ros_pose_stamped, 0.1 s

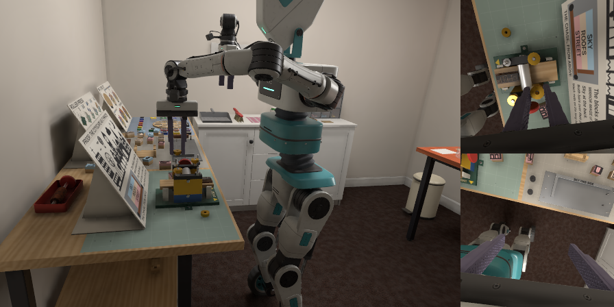R 262 -216 1196, 0 0 -100, 0 -100 0, 128. L 523 137 1010, 0 1 -100, 100 -7 -1, 26. Base. Camera 655 1122 1327, -29 -91 -31, -96 29 5
right_pose: {position: {x: 0.2617, y: -0.2162, z: 1.1962}, orientation: {x: -1.000, y: 0.001, z: 0.000, w: 0.000}}
right_gripper: {position: 0.1280}
left_pose: {position: {x: 0.5230, y: 0.1367, z: 1.0105}, orientation: {x: -0.733, y: -0.681, z: -0.003, w: 0.006}}
left_gripper: {position: 0.0260}
base: {forward: 0.0000, left: 0.0000, turn_left: 0.000}

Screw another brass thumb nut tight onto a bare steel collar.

right_pose: {position: {x: 0.2617, y: -0.2161, z: 1.1964}, orientation: {x: -1.000, y: 0.001, z: 0.000, w: 0.001}}
left_pose: {position: {x: 0.5217, y: 0.1118, z: 1.0005}, orientation: {x: -0.614, y: -0.790, z: -0.001, w: 0.001}}
left_gripper: {position: 0.0007}
